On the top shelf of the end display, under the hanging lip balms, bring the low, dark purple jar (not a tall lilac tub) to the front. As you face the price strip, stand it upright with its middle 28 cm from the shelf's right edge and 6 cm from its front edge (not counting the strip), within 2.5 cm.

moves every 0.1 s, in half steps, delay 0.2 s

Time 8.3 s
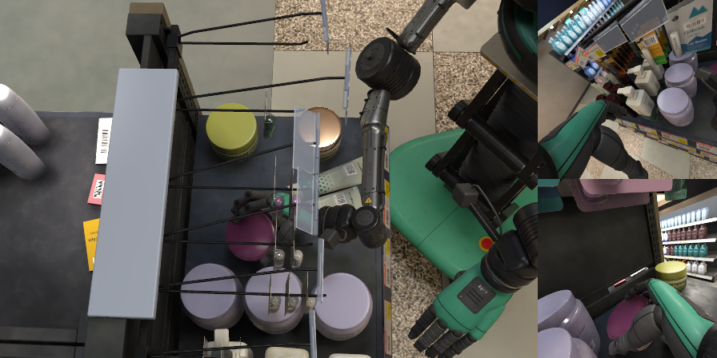C571 R483808330426557464446483582084t515496625i520586627m504604625r487599622l473594608e547799406 L556761286500600500574500567096t515512623i521394624m504394625r487393622l472396602e647757301

R597494497500464500500e493532539
R601518487500462500500e501536536
R597534483500462500500
R588544479500464500500
R575542482500470500500
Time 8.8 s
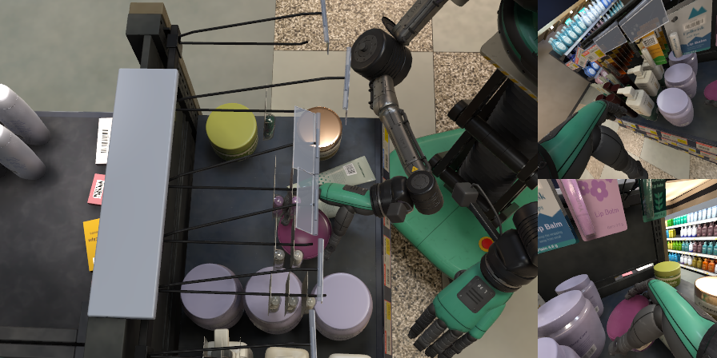C571 R511807328442557442423483561085t515496625i521588627m504604625r487599622l473594608e546810418 L556761286500600500574500567096t515512623i521394624m504394625r487393622l472396602e647757301

R561534482500476500500
R546524486500482500500
R529520492500488500500
R515522496
R507518495502496498500t494518502i497498500m500480501
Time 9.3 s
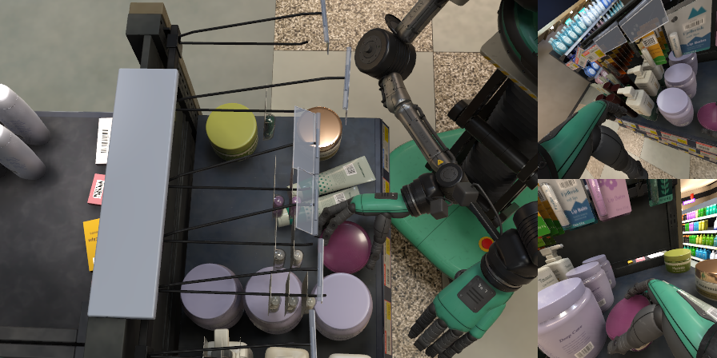C571 R525813324453556432413482546085t517497625i522589627m504604625r487599622l473594608e548815422 L556760287500600500574500567096t515512623i521394624m504394625r487393622l472396602e647757301

Re498498502
Rt491517501i497495500m500478501
L499500496
Rt493514501i498496500m500482501r502493501
R501516496t497506501i499499500m500492501r501497500
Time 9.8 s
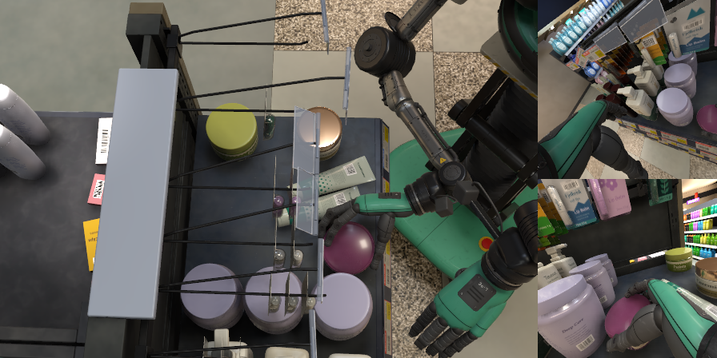C571 R526814323454555431412482544085t519498626i523590626m504605625r487599622l473594608e548815423 L556760287500600500574500567096t515512623i521394624m504394625r487393622l472396602e647757301

R499518494t501500500i500501500m500501500r500501500
Rt500499500i500502500m500501500l500501500
Rt499499500i499502500m500502500r501502500l500502499
R498506498t499498500i498502501m500501500r501502500l500503499
Rt500496499i498504501m500503499r501505500l500506498 L500500500
